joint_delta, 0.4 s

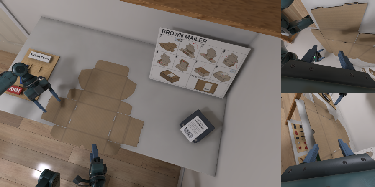R joints 99 75 -124 137 -3 -24 18, 435 -157 856, 71 58 -39, 53 -8 84, 65. L joints 91 22 -93 39 140 -98 94, 560 122 894, -37 -65 -66, 92 -35 -17, 70. Torso joints 260. Base. Camera 451 -385 1792, 33 12 -93, 36 -93 0

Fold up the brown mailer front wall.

R326464572455254495568500 L403576663549538539751500 T499 B500500500
